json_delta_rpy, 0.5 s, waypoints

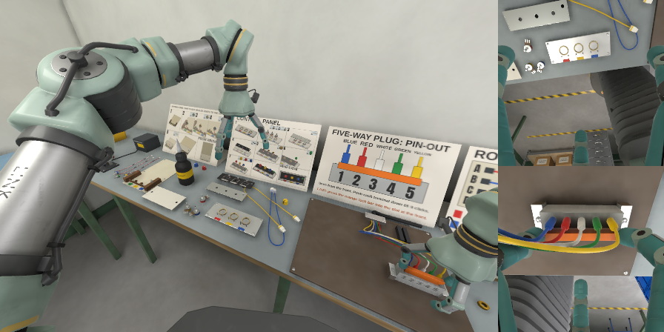R 350 -402 62, -1 1 -100, -77 -64 0, 83, tips 0 -51 147, 44 26 147, -40 23 147. L 577 81 295, 0 0 -100, 0 -100 0, 142, tips 0 82 147, 71 -41 147, -71 -41 147. Base. Camera 114 6 517, 84 8 -54, 9 -100 0

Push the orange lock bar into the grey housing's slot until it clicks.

{"right": {"position": {"x": -1.0, "y": -0.2, "z": 8.3}, "rotation": {"roll": -0.1, "pitch": 0.1, "yaw": 0.0}, "grip": 0.46, "thumb": {"thumb_x": 0.0, "thumb_y": 2.2, "thumb_z": 0.0}, "index": {"index_x": -3.6, "index_y": -5.4, "index_z": -0.4}, "middle": {"middle_x": 1.1, "middle_y": -0.6, "middle_z": 0.0}}, "left": {"position": {"x": 0.6, "y": -0.2, "z": 0.1}}, "base": {"forward": 0.6, "left": 0.1, "turn_left": 0.0}}
